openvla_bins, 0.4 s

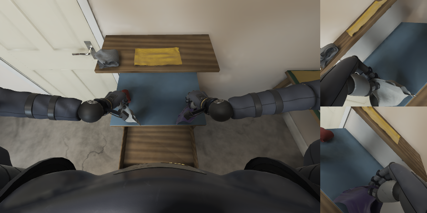R 149 -5 621, -4 37 93, -27 -90 35, 0, tips 15 42 124, 21 59 125, 4 54 126, -12 50 122, -28 51 109. L -176 -4 619, 4 37 93, -25 90 -34, 0, tips 15 -40 125, 23 -52 126, 4 -51 126, -13 -47 122, -27 -48 109. Base. Head 0 62. Camera 1601, 0 -47 -88

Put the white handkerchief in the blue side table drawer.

115 151 123 122 147 159 0 128 128 128 128 128 128 128 128 128 128 128 128 128 128 128 140 151 123 122 109 97 0 128 128 128 128 128 128 128 128 128 128 128 128 128 128 128 128 128 128 128 128
